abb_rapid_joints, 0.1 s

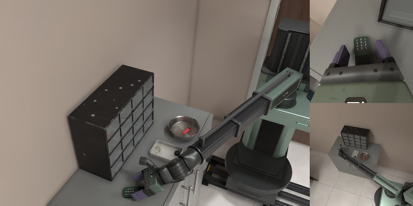R joints 21 215 215 135 49 57, 905 -425 36, 42 -73 -53, -86 -50 0, 71. Torso joints 464. Base. Camera 1527 -57 1035, -71 -33 -63, -44 90 1
MoveAbsJ [20.5,214.7,214.7,134.9,49.1,56.9], vmax, fine, tool0;
g_MoveTo 71.3;
Set_torso [464.4];
Set_base [0.0,0.0,0.0];

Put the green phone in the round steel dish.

MoveAbsJ [20.9,217.2,217.2,138.7,50.6,54.5], vmax, fine, tool0;
g_MoveTo 53.3;
Set_base [0.0,0.2,0.0];
